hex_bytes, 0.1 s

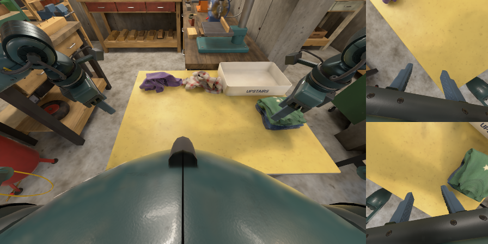R 314 304 264, -7 99 15, 67 -6 74, 58. L -258 305 295, 9 97 24, 64 13 -76, 59. Base. Head 0 54. Camera 1324, 0 81 58, 100 0 0

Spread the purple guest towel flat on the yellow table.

8008008008008008007808008008008008008007627FF81F800800800
